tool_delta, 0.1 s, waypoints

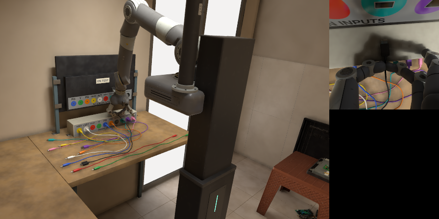R -254 588 1514, -14 94 32, 82 -7 56, 0, tips 0 -8 159, 30 95 176, 0 11 160, -30 103 173. Base. Camera 675, 3 33 94, 100 -8 0

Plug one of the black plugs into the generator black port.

R501501502503501500503t500492499i500520488m500504499r500519486
